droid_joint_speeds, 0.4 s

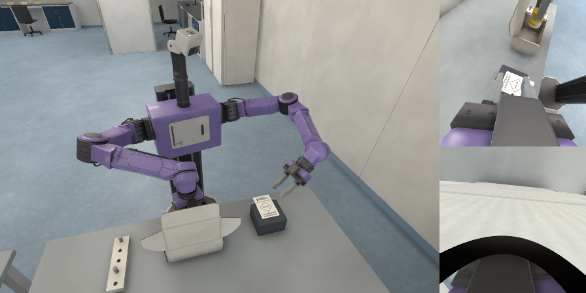R joints 118 34 67 95 -37 -99 78, 515 -132 159, 0 0 -100, 12 -99 0, 57. L joints 119 57 55 85 135 76 79, 566 219 190, 6 -78 -63, -100 -8 0, 41. Torso joints 675. Base. Camera 1037 -238 867, -73 32 -60, 40 92 0

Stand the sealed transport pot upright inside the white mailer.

[-0.14, 0.00, -0.06, 0.00, -0.19, 0.17, -0.08, 0.47, 0.00, -0.01, 0.00, -0.01, 0.00, 0.00, 0.00, 0.57, 0.000, 0.000, 0.000, 0.000]
